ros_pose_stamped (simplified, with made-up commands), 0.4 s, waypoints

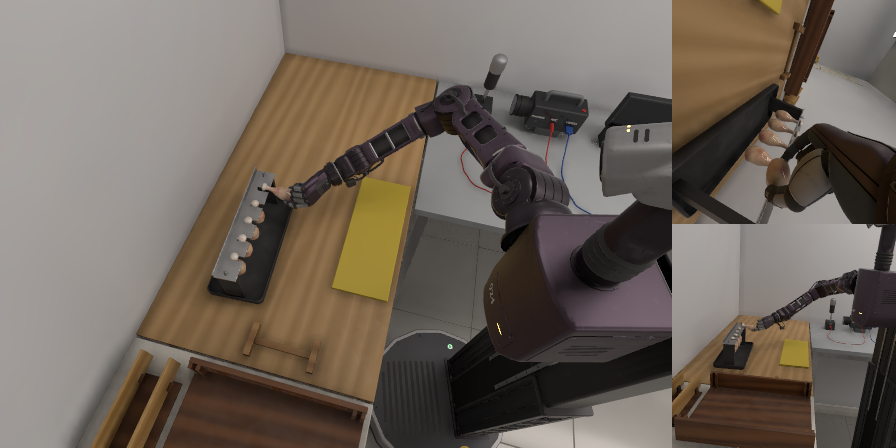R 515 -384 1007, 89 -23 -39, 25 97 1, 18, tips 13 19 104, 13 60 105, 6 38 52, -9 36 47, -18 35 42. Base. Camera 401 222 1856, -1 -52 -85, -100 0 1
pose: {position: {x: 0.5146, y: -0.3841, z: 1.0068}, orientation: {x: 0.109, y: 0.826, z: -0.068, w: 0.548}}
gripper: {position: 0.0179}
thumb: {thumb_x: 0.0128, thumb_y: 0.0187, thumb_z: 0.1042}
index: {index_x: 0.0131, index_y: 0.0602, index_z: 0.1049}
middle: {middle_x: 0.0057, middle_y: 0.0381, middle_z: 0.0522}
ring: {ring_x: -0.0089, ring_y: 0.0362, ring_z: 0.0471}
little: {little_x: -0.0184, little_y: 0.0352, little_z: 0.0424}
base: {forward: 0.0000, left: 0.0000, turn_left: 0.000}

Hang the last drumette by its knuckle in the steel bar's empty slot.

pose: {position: {x: 0.5394, y: -0.3889, z: 0.9744}, orientation: {x: 0.101, y: 0.796, z: -0.074, w: 0.593}}
gripper: {position: 0.0030}
thumb: {thumb_x: 0.0136, thumb_y: 0.0272, thumb_z: 0.1024}
index: {index_x: 0.0139, index_y: 0.0518, index_z: 0.1031}
middle: {middle_x: 0.0057, middle_y: 0.0381, middle_z: 0.0521}
ring: {ring_x: -0.0086, ring_y: 0.0360, ring_z: 0.0470}
little: {little_x: -0.0181, little_y: 0.0352, little_z: 0.0424}
base: {forward: -0.0002, left: 0.0000, turn_left: 0.000}
